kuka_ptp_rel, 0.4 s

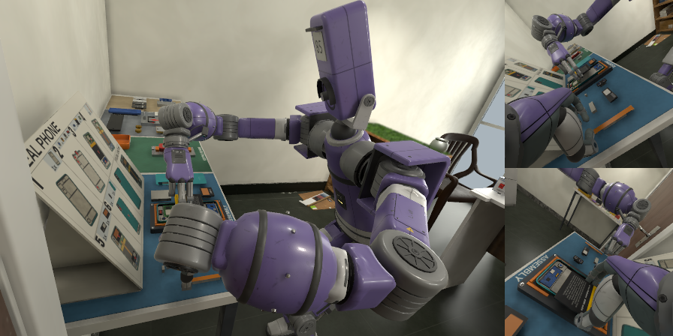R joints 112 28 -63 83 99 -79 -39, 557 -19 44, 0 1 -100, 0 100 1, 60, tips 15 9 124, 24 84 125, 7 83 125, -10 42 58. L joints 120 48 -78 71 120 -81 -68, 580 209 27, 0 -4 -100, 0 100 -4, 7, tips 17 -31 106, 18 -63 108, 6 -44 74, -10 -40 66. Torso joints 289. Base. Camera 643 568 442, -38 -82 -42, -93 34 17

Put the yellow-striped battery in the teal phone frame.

R: PTP_REL {A1 -0.35, A2 -0.58, A3 -0.28, A4 2.35, A5 -1.05, A6 0.90, A7 2.69}
R: GRIP(45.4)
R: SET_thumb({thumb_x -0.1, thumb_y -6.4, thumb_z 0.8})
R: SET_index({index_x 0.6, index_y 2.9, index_z 0.3})
R: SET_middle({middle_x -0.1, middle_y 2.9, middle_z 0.9})
R: SET_ring({ring_x 0.6, ring_y 0.8, ring_z 0.3})
L: PTP_REL {A1 0.00, A2 0.02, A3 0.00, A4 0.05, A5 -0.01, A6 0.01, A7 0.03}
